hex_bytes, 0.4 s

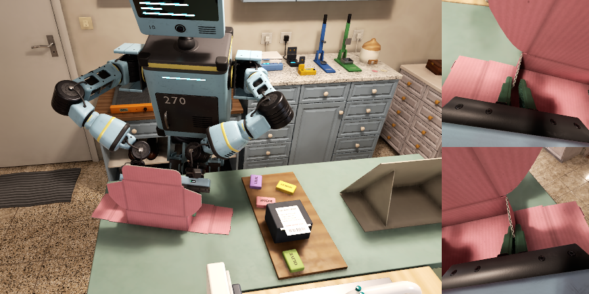R -297 850 823, -9 75 -66, -99 0 13, 2. L -91 836 795, -10 72 -68, -99 -1 13, 16. Base. Camera 870, 1 57 82, 100 -2 0

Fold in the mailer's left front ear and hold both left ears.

800800800800800800F7A8198008C580280A802ED3800800800
